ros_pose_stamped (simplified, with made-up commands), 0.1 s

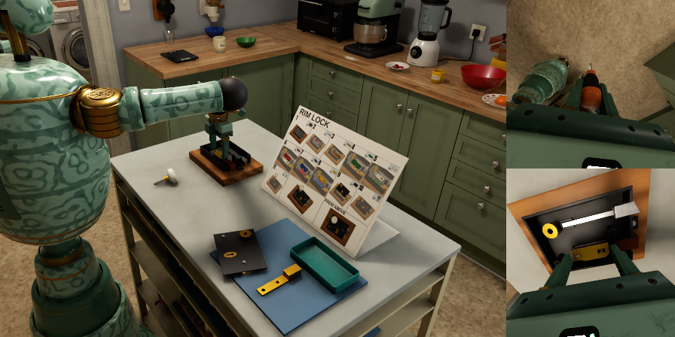R 485 -303 75, 0 2 -100, -51 -86 -2, 71. L 402 515 274, 0 -1 -100, 100 8 0, 28. Base. Camera -669 -955 797, 78 35 -52, 41 -91 0
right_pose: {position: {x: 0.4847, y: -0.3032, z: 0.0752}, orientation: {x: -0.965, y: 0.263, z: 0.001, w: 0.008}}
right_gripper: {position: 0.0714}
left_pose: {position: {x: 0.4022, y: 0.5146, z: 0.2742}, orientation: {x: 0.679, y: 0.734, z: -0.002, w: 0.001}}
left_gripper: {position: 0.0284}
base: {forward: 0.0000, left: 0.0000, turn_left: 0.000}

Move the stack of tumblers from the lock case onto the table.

right_pose: {position: {x: 0.4842, y: -0.3034, z: 0.0737}, orientation: {x: -0.966, y: 0.259, z: -0.002, w: 0.005}}
left_pose: {position: {x: 0.4022, y: 0.5146, z: 0.2744}, orientation: {x: 0.679, y: 0.734, z: -0.002, w: 0.001}}
left_gripper: {position: 0.0000}
